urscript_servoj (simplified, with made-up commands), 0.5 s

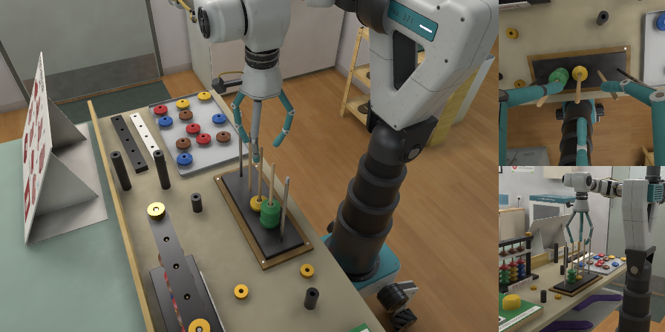R joints 90 38 -81 126 -87 97 34, 336 -63 223, 0 0 -100, -59 -81 0, 62, tips 0 -38 199, 33 19 200, -32 19 200. Torso joints 359. Base. Camera 607 465 765, -30 -63 -71, -91 42 0
servoj([1.5700, 0.6650, -1.4192, 2.1963, -1.5192, 1.6905, 0.5883])
rq_move(165)
set_thumb([0.000, -0.038, 0.199])
set_index([0.033, 0.019, 0.200])
set_middle([-0.032, 0.019, 0.200])
set_torso([0.359])
set_base([0.000, 0.000, 0.0000])

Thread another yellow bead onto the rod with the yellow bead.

servoj([1.5960, 1.0307, -1.3122, 2.2388, -1.4166, 1.7694, 0.3030])
set_index([0.032, 0.019, 0.200])
set_base([0.000, 0.000, -0.0002])
